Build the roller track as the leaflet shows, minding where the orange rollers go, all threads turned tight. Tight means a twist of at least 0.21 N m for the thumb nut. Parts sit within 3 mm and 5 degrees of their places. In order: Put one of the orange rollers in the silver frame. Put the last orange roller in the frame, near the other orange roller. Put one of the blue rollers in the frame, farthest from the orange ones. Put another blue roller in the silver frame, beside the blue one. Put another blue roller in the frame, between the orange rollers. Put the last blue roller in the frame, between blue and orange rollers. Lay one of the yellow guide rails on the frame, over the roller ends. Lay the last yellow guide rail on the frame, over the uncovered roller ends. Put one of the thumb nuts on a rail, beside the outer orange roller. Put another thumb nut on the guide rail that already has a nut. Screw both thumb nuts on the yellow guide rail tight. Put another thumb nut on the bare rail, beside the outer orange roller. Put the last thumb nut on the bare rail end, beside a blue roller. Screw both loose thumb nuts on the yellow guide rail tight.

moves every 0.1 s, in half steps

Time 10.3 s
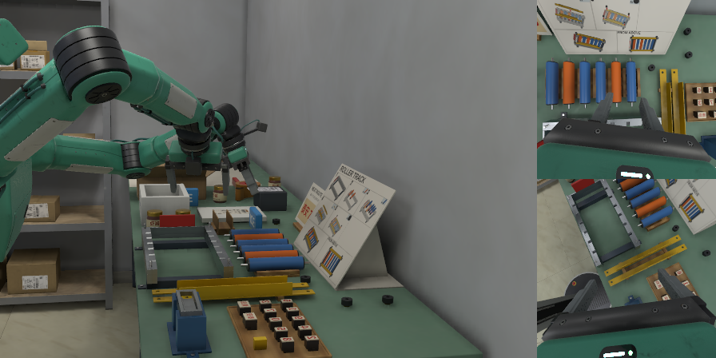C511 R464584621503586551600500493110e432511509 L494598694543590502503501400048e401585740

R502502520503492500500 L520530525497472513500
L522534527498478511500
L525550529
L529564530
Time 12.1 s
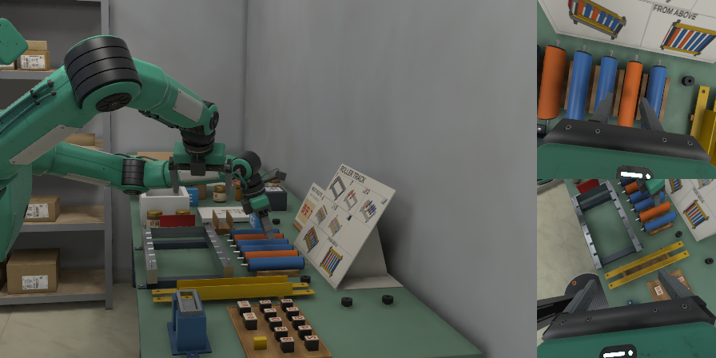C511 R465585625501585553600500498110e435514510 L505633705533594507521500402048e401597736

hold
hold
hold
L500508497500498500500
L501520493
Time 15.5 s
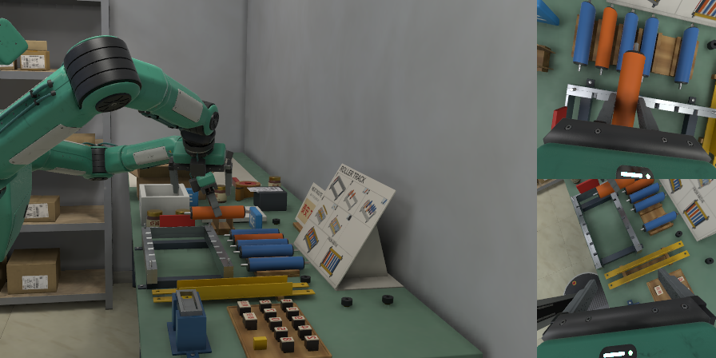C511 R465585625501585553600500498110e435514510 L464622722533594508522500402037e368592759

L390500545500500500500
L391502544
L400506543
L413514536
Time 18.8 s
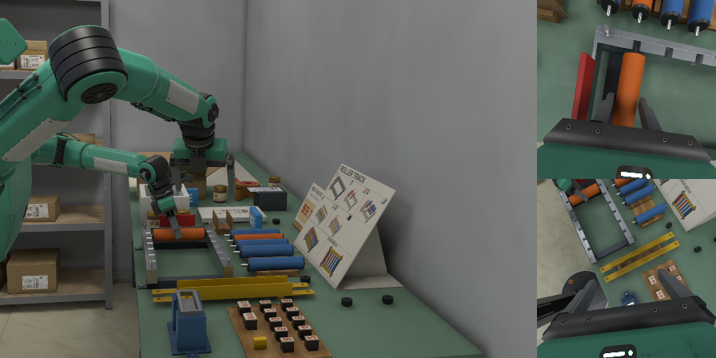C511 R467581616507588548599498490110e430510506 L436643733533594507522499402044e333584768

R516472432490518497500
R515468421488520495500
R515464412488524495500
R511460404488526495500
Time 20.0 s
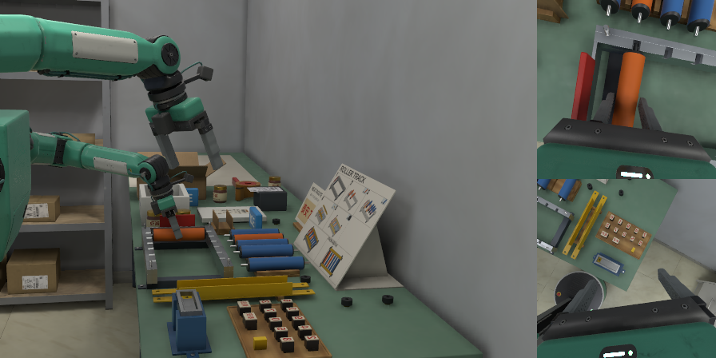C511 R467558555533593519573488433110e390504475 L436643733533594507522499402044e333584768

R464478398500536500500
R460482408502534501500e433532456
R458488414503532503500
R459492422503532503500
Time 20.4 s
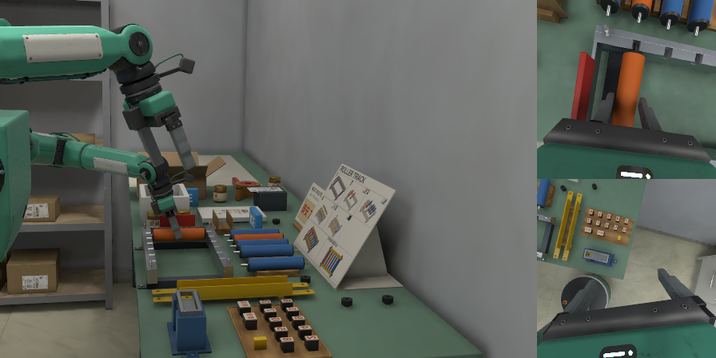C511 R459555536536593513556490418110e376512465 L436643733533594507522499402044e333584768

R459498431505530504500
R459502441505526504500
R461506448505524504500
R464508456505522504500e477548475
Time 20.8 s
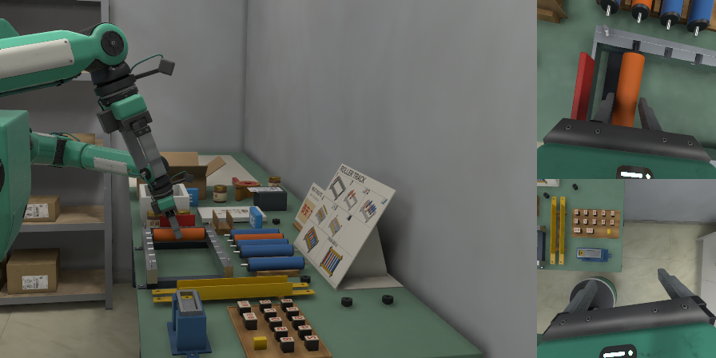C511 R452556525536593510540494408110e367523457 L436643733533594507522500402044e334584768

R467508464505520504500e484546479
R471508470503518503500e489542482
R474510475502516504500e493540484
R477510480502512504500e496536486
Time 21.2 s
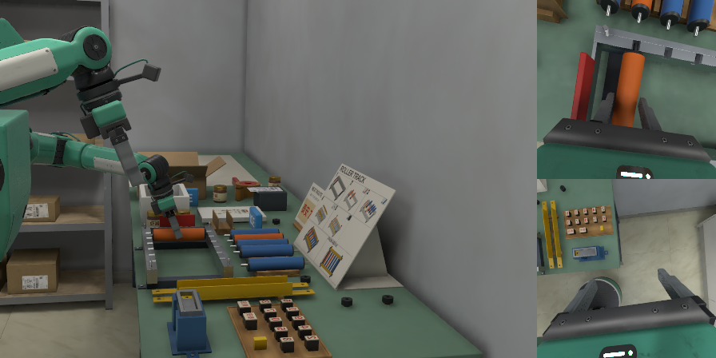C511 R446558519534594508528498404110e364534453 L436643733533594507522500402044e334584768

R480508483503510503500e498532490
R482506487502510501500e501526493
R485506490502508501500e502522494
R490506494502506501500e504518495
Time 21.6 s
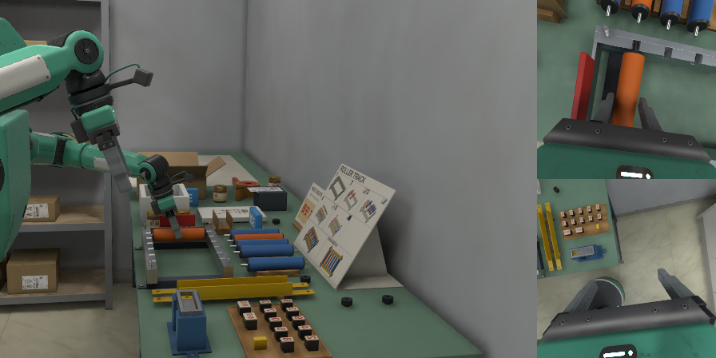C511 R443559516534594507522500403110e363540451 L436643733533594507522500402044e334584768

R491504495502504501500e503514497
Re504508498
hold
hold
hold
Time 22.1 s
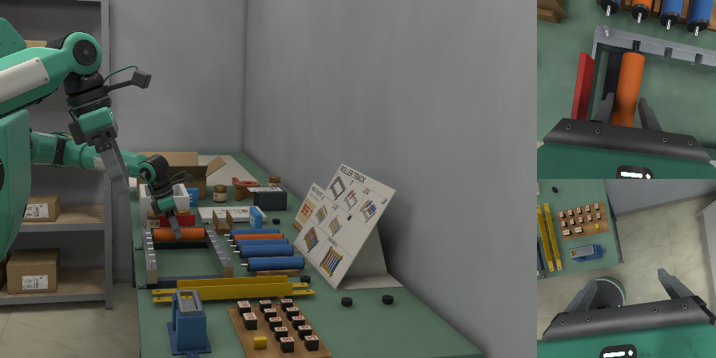C511 R443560516533594507521500402110e364542450 L436643733533594507522500402044e334584768

R500502513500496500500 L498486499
R504506530500490497500 L498468499
R510514559501478496500 L502440501
R518520584501470496500 L509420502500500500504
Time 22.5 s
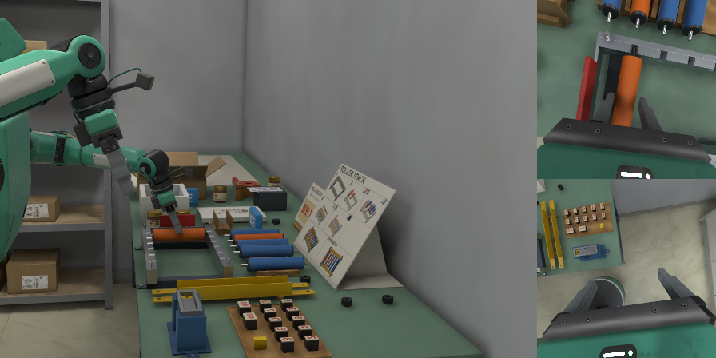C511 R444561522534593510529500404110e368541451 L437637733533594507522500402044e334583768

R522526600501464496500 L536418510
R523526609502460494500 L568436519
R523526615505458494500 L594464523
R524526613505460494500 L605486524
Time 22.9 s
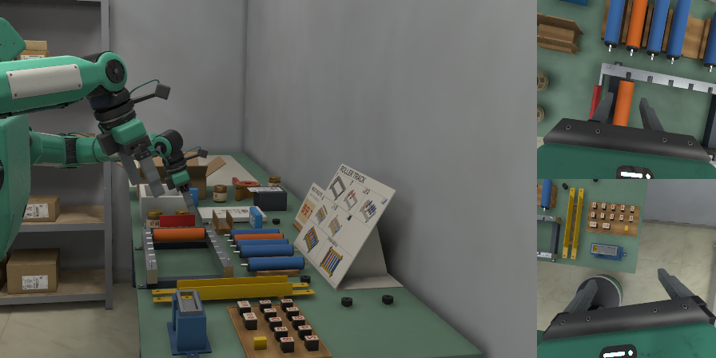C511 R449567544533592520553499415110e376524458 L449624736533594507522500402048e346586766

R523526612507460495500 L608496527e599528474
R522526613507458495500 L608498527e596516471
R520526612507458495500 L608498527
R520526612507460495500 L608498527
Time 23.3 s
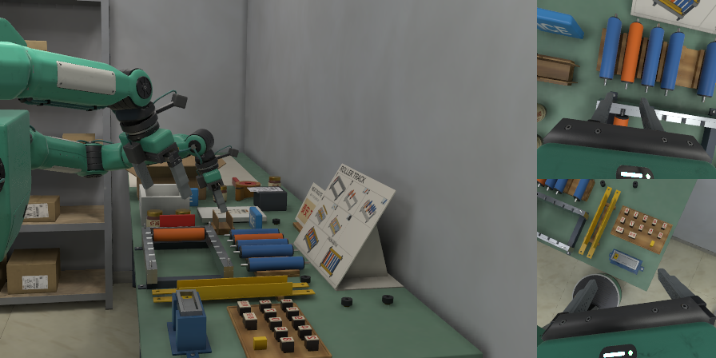C511 R454573567528591531575500434110e390511471 L472623742533594507522500402048e366591761

R520526612507460495500 L606502527
R520524612507460495500 L601508526
R518524611507458495500 L578530520
R520526609507458498500e597510575 L551550512
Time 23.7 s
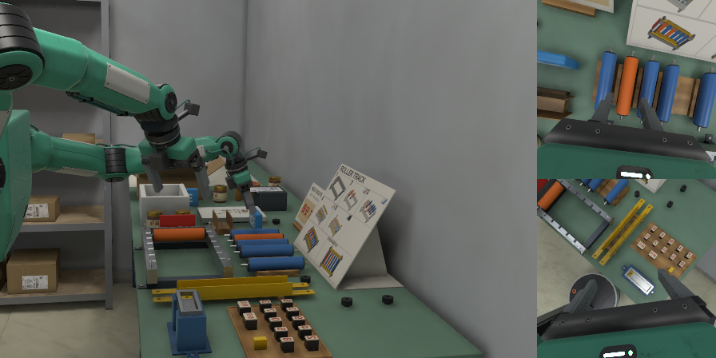C511 R458579590520589541591500458110e408505486 L493626747532594507522500402048e383591752

R518526611507460498500e598522576 L520554507
R518524611507460498500 L506538502
R518522605508462497500 L499518502
R514522594507466498500
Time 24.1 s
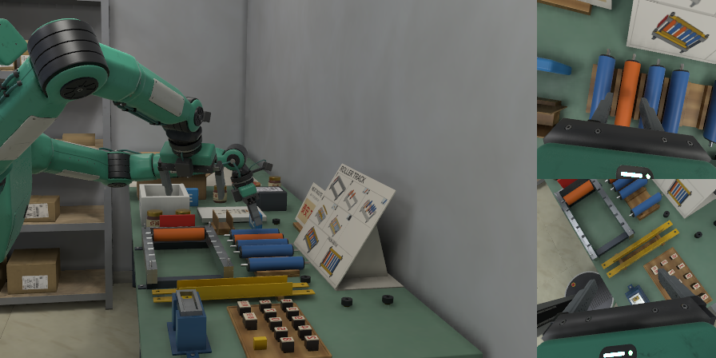C511 R463584612508587549599500485110e426509502 L496635748533594507522500402048e385595750

R511516570506474500500
R508508543506482500500
R503502518
hold
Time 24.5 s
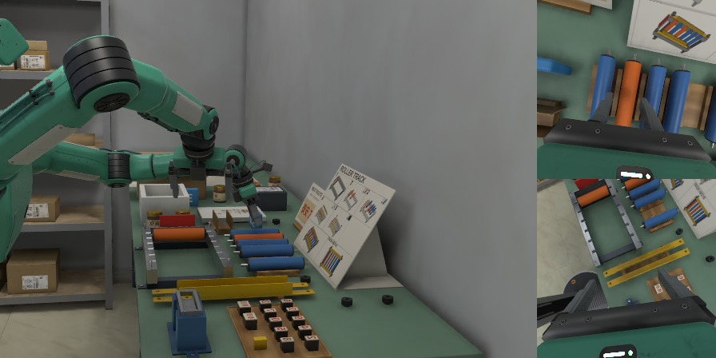C511 R465587623501585552600500498110e434514510 L496635748533594508522500402048e385595750

hold
hold
hold
hold
R500498497 L498498496
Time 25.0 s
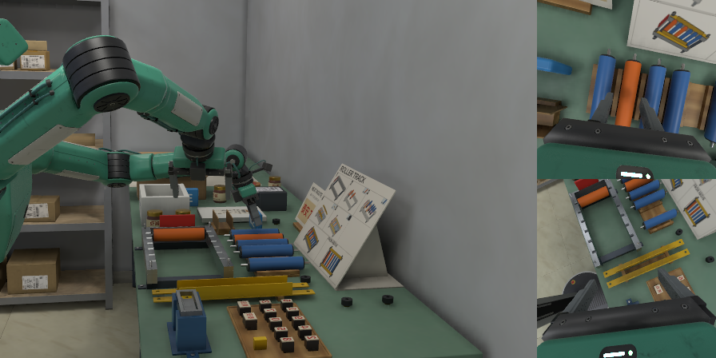C511 R465587623501585552600500498110e434514510 L496635748533594508522500402048e385595750

L498498496
hold
hold
L501514496
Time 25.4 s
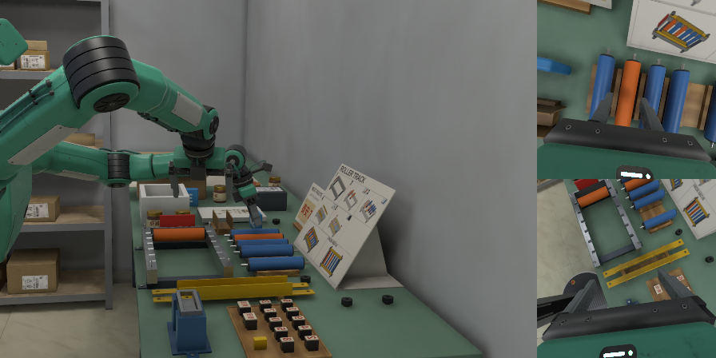C511 R465587623501585552600500498110e434514510 L496635748533594508522500402048e385595750

L502530494
L504548493
L501552496500502500500
L500548497
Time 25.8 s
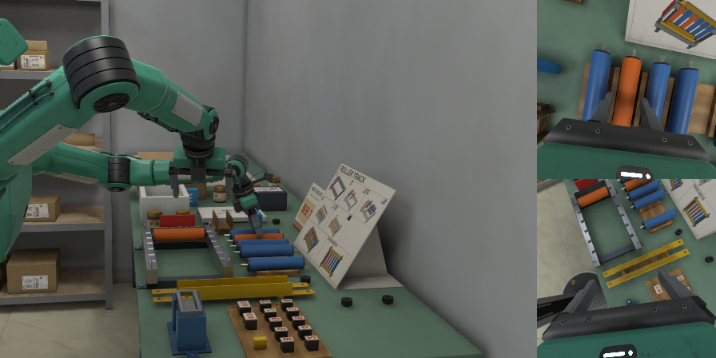C511 R465587623501585552600500498110e434514510 L497644746533594507521500402048e385598748

L498536499
L498520499
hold
hold
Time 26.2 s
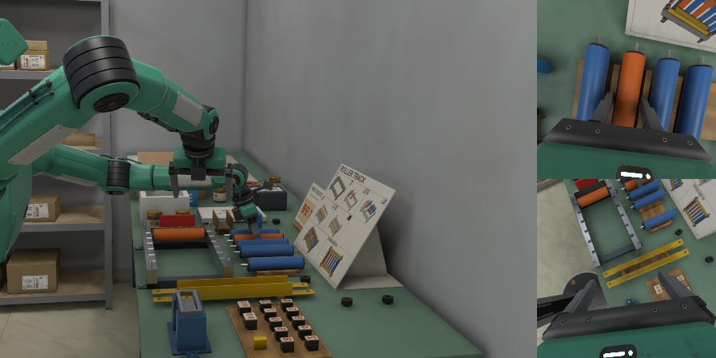C511 R465587623501585552600500498110e434514510 L497649747533594507521500402048e385600748

L498496499500500500460
L498496499500500500460
L498496499500500500460
hold
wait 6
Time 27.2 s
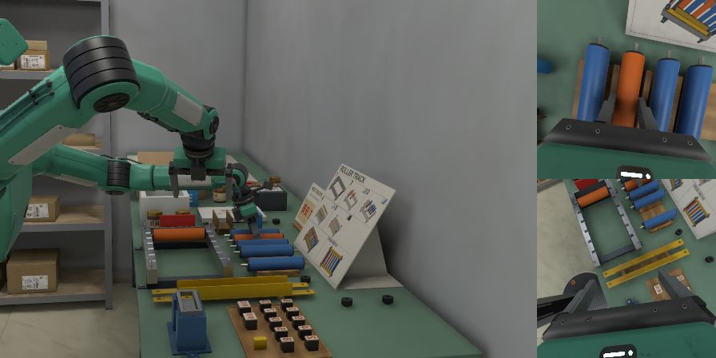C511 R465587623501585552600500498110e434514510 L497649747533594507521500402037e385600748

L497482497
L497466497
L498440499
L495418496
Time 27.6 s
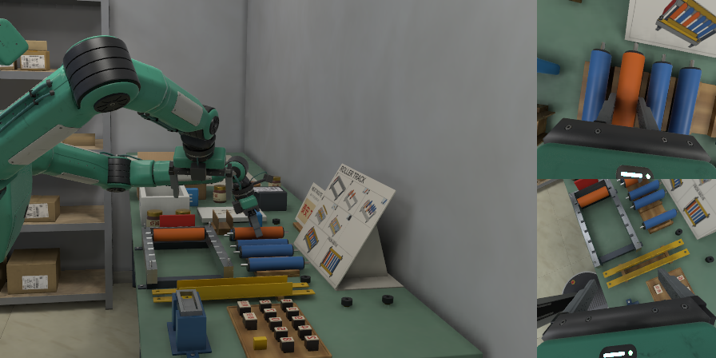C511 R465587623501585552600500498110e434514510 L497641747533594507521500402037e385598748

L488400490
L474400481
L452420464
L431448449
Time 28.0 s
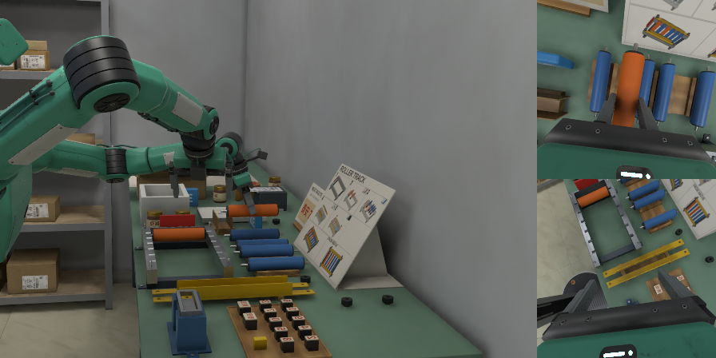C511 R465587623501585552600500498110e434514510 L490624742533594507521500402037e382592752

L417474437500500500500
L413490433
L411498432
L411500432
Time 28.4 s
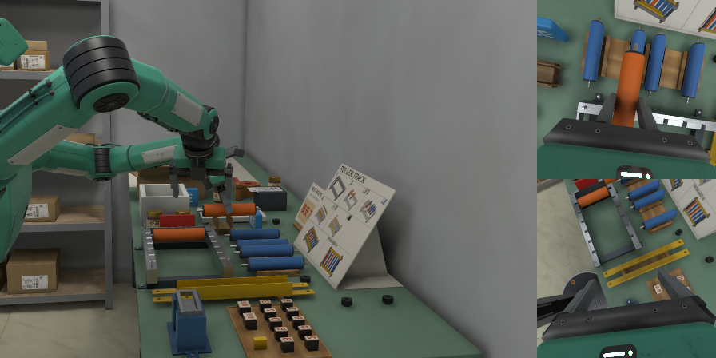C511 R465587623501585552600500498110e434514510 L472622729534594508521500402037e371592758

L411500432
L411498432
L410500430
L413502433
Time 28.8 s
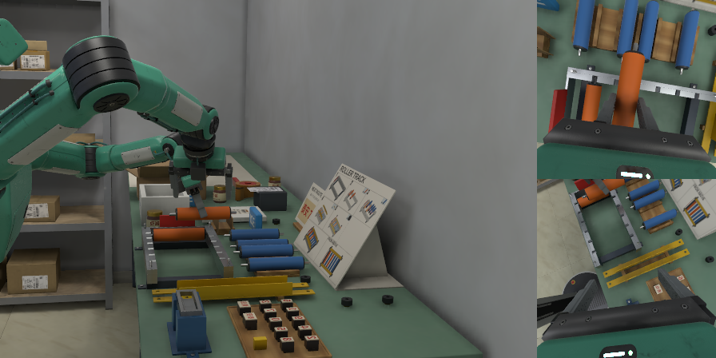C511 R465587623501585552600500498110e435514510 L454622715534594507521500402037e362592762

L424514441
L438526452
L458546466
L474556481
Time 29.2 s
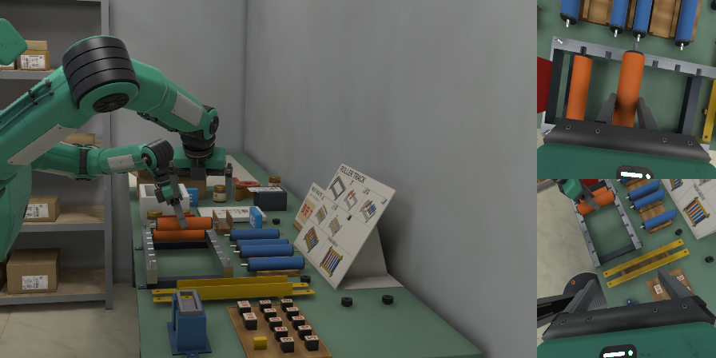C511 R465587623501585552600500498110e435514510 L443629707533594507521500402037e356593763

L489550491
L495534496
L497516497
hold
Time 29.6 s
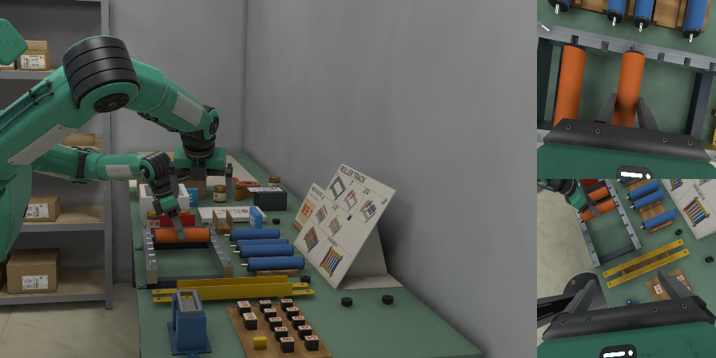C511 R465587623501585552600500498110e435514510 L442636706533594507521500402037e354596763

hold
hold
L500508500
L502522501
L500530500
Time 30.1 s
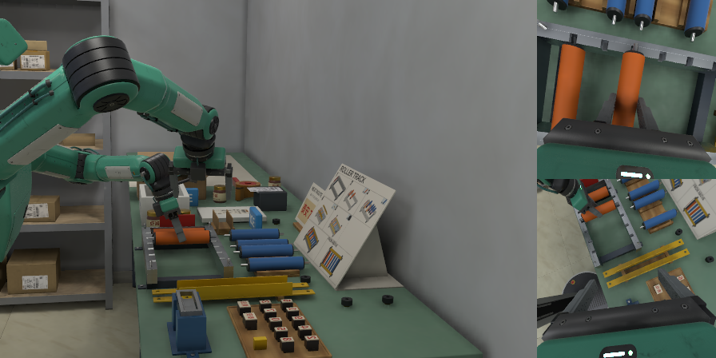C511 R465587623501585552600500498110e435514510 L443638706533594507521500402037e354597762

L498528499500500500510
L498516499501500498507
hold
hold
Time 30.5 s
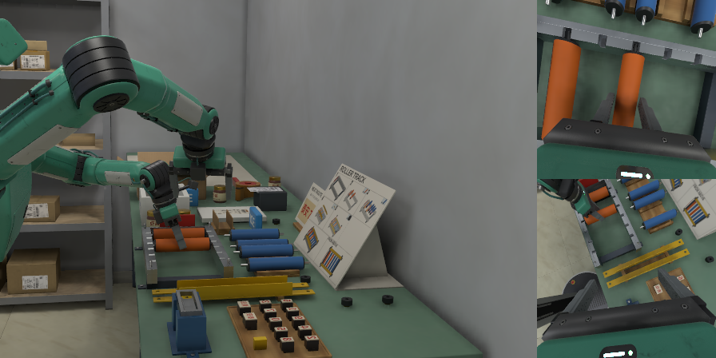C511 R465587623501585552600500498110e435514510 L443642706534594507521500402044e353598762

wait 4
R500498494
R502496489498502499500
R505490478496504499500
R508484470494508498500
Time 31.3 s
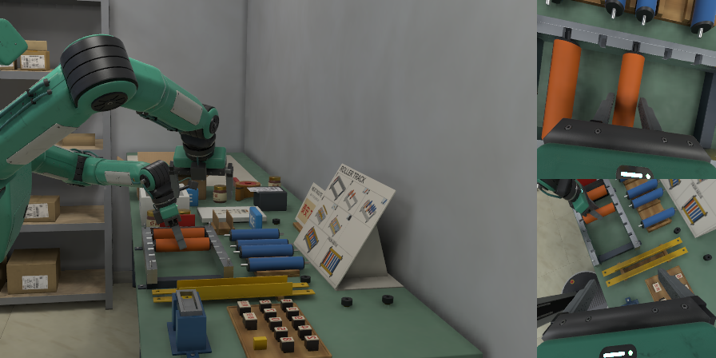C511 R466586621502586551600499497110e434513509 L443642706534594507521500402044e353598762

R510482458493510496500
R513478448491514498500
R515472436490516497500
R516468426490520497500
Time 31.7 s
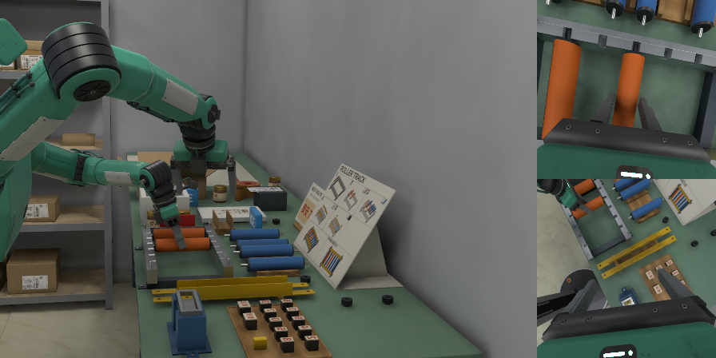C511 R469582611508589546599497488110e427509504 L443642706534594507521500402044e353598762

R514464420488522495500
R513462411488524495500
R510458406488528495500
R505456399490530497500
